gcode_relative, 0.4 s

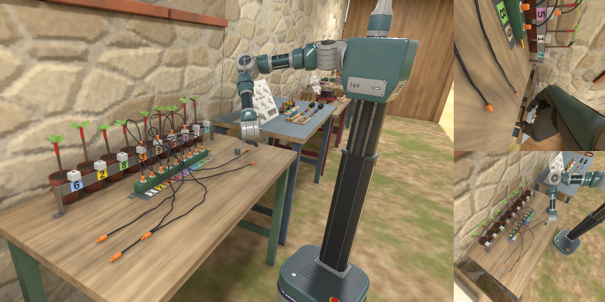R 209 -394 109, -80 6 -60, -9 -100 3, 11, tips 15 29 124, 15 65 125, 7 44 74, -10 40 66, -22 39 60. Base. Camera 1205 356 558, -68 -63 -37, -69 72 6

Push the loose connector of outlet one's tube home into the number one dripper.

G91 G1 X1.6 Y2.2 Z-46.8 A0.4 B-0.2 C0.5 S10.9
